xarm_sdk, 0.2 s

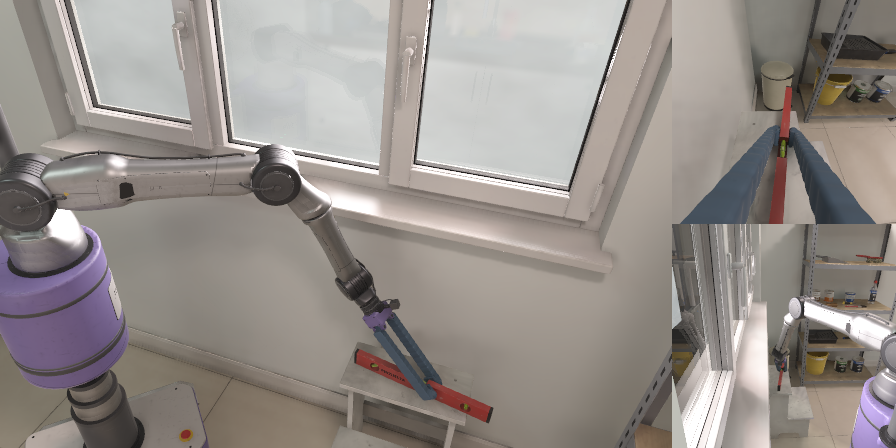R 943 -438 541, 39 -55 -74, -82 -58 0, 21. Camera 248 -1220 1853, 35 74 -58, 91 -42 1
arm.set_servo_cartesian([943.3, -437.5, 540.8, 179.7, -42.5, -54.6])
arm.set_gripper_position(92)

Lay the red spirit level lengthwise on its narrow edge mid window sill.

arm.set_servo_cartesian([939.9, -434.4, 572.9, 179.5, -42.0, -54.4])
arm.set_gripper_position(0)
